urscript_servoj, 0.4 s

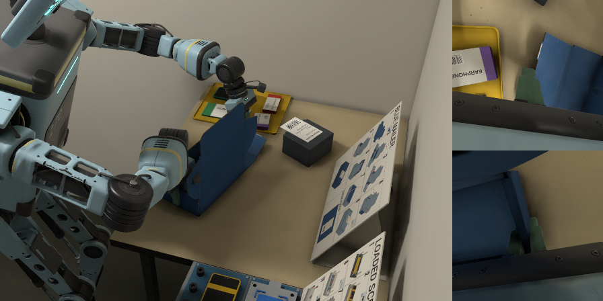R joints 92 19 -99 102 -109 79 -64, 402 -34 30, 1 0 -100, -51 -86 0, 9. L joints 70 46 -59 83 67 -64 3, 590 295 40, 32 -25 -91, -45 -89 8, 0. Torso joints 464. Base. Camera 628 -1142 1131, -6 77 -64, 100 8 0
servoj([1.6130, 0.3309, -1.7350, 1.7753, -1.9038, 1.3783, -1.1101]) # right
rq_move(234) # right
servoj([1.2171, 0.8036, -1.0227, 1.4427, 1.1776, -1.1160, 0.0473]) # left
rq_move(255) # left
set_torso([0.464])
set_base([0.000, 0.000, 0.0000])

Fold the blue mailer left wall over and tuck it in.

servoj([1.5990, 0.3309, -1.7451, 1.7628, -1.9167, 1.3641, -1.1102]) # right
rq_move(241) # right
servoj([1.3894, 0.6034, -1.0755, 1.1520, 1.3398, -1.5074, -0.0684]) # left
set_base([0.000, 0.000, 0.0004])
